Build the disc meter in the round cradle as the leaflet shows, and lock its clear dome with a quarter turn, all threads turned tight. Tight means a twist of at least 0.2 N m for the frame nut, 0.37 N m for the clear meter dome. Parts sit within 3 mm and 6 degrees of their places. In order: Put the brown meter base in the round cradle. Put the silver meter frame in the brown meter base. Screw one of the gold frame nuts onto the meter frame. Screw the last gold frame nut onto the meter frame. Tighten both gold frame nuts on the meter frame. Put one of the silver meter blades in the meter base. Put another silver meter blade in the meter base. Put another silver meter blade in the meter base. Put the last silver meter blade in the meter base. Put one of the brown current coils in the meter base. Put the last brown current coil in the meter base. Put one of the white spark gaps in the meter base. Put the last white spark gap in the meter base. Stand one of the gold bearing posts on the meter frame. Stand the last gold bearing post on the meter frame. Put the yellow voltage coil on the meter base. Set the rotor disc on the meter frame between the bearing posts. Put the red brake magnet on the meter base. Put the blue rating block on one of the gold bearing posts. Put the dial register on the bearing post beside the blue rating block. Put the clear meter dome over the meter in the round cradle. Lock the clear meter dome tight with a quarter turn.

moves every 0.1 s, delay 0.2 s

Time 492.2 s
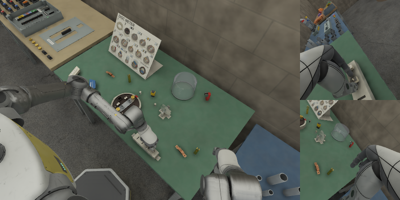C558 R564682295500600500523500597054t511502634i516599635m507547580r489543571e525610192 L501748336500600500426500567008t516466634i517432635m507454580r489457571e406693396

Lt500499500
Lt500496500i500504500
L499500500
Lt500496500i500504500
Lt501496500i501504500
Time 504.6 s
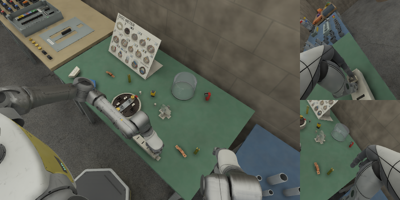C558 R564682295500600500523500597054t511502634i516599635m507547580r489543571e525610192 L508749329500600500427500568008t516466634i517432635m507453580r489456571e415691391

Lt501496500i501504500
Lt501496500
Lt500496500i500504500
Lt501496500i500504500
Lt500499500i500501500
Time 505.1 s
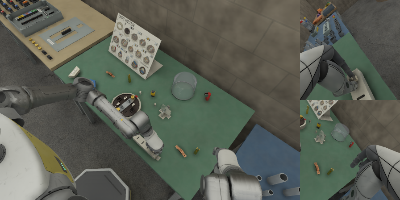C558 R564682295500600500523500597054t511502634i516599635m507547580r489543571e525610192 L508749329500600500427500568003t516463634i517436635m507453580r489456571e415691391

Lt500495498i501505498m500500499r500500499
Lt501490496i502509496m500500496r500500497
Lt501488496i502511496
Lt501489496m500500497r500500497
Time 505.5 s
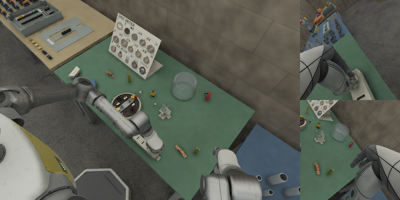C558 R564682295500600500523500597054t511502634i516599635m507547580r489543571e525610192 L508748329500600500427500568002t516462634i517437635m507453580r489456571e415691391

Lt500489497m500500497r500500497
Lt500489496i501511496m500500497r500500497
Lt500489496m500500497r500500497
Lt501489496m500500497r500499497
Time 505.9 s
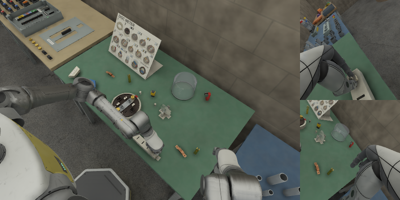C558 R564682295500600500523500597054t511502634i516599635m507547580r489543571e525610192 L508749329500600500427500568000t517461634i518437635m507452576r490456567e415691391

L498495500t501489497m500500497r500499497
L498487500t501489497m500500497r500499497
L499481500t500489497m500500497
L499477500t500489496m500500497r499499498
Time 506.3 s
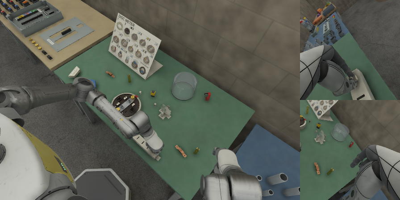C558 R564682295500600500523500597054t511502634i516599635m507547580r489543571e525610192 L508748329500600500427500568000t517461634i517437635m507452572r489455563e415691391

L499481500t500489496m500499498
Lt500489496r500498499
Lt500489497
Lt500489497
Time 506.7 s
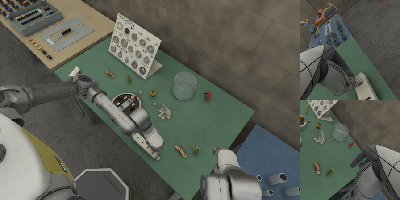C558 R564682295500600500523500597054t511502634i516599635m507547580r489543571e525610192 L508740329500600500427500568000t517461634i517437635m507452568r489454560e416688393

Lt500489497
L495498504t500489496
L490497512t500489496
L484496522t500489496
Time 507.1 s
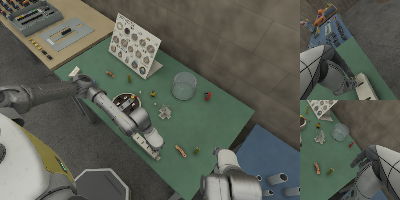C558 R564682295500600500523500597054t511502634i516599635m507547580r489543571e525610192 L508740329500600500427500568000t517461634i517438635m507451568r489453560e416688394

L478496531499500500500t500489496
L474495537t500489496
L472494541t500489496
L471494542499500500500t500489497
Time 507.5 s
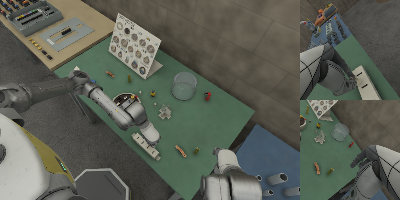C558 R564682295499600500523500597054t511502634i516599635m507547580r489543571e525610192 L502739337500600500427500568000t517461634i517437635m507451568r489453560e409686400

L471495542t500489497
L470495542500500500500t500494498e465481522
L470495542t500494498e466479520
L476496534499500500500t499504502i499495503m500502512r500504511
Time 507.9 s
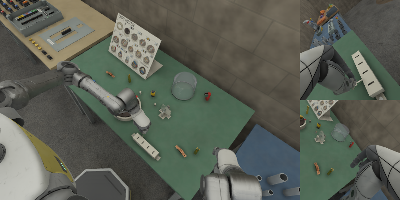C558 R564682295499600500523500597054t511502634i516599635m507547580r489543571e525610192 L490736355501600499427501568000t518455632i518443633m507451568r489453560e393681411

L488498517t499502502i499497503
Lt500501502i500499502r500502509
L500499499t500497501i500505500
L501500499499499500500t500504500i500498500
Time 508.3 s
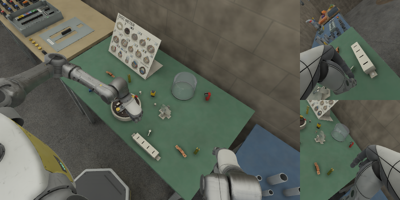C558 R564682295500600500523500597054t511502634i516599635m507547580r489543571e525609192 L481735369501600498427503568000t517458634i517440635m507453577r489457568e381675417

L507503500496497502500t499508500i499493500
L513506500494495505500t498511499i499489499
L517507500491493507500t499508500
L517508500490491507500
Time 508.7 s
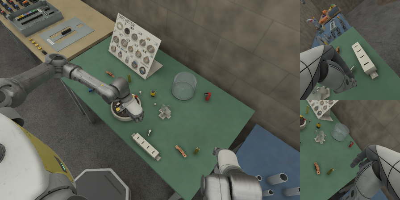C558 R564682295499600500523500597054t511502634i516599635m507547580r489543571e525609192 L483736369500600495425503566000t517460635i517439636m507453580r489456571e382675416

L517508500489491507500
L517508500488491507500
L516508501488491507500
L516508501488490506500
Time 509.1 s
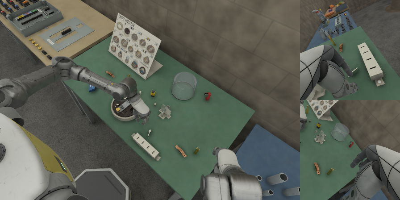C558 R565682295500600500523500597054t511502634i516599635m507547580r489543571e525609192 L490740368490598480418503557010t516468634i517431635m507453580r489456571e391677413

L515509501488490505500
L515510500488491505500
L515511500488491504500
L514511501488491504500
